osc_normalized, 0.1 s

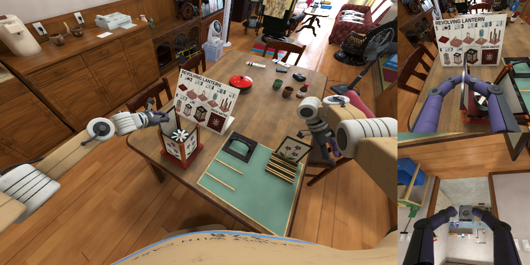R 306 -593 968, -60 -47 -65, 62 -79 0, 32, tips 0 -25 146, 0 24 146. L 620 63 1001, 68 -48 -55, -61 -79 -6, 0, tips 0 7 145, 0 -7 146. Base. Head -9 51. Camera 92 -14 1505, 62 -10 -78, -16 -99 0

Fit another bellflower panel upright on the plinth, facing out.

[0.000, 0.000, 0.000, 0.000, 0.000, 0.000, 0.49, 0.000, 0.000, 0.000, 0.000, 0.000, 0.000, 0.002, 0.000, -0.101, 0.000, 0.000, 0.000, 1.00, 0.000, 0.000, 0.000, 0.000, 0.000, 0.000, 0.000, 0.000, 0.000, 0.000, 0.000]
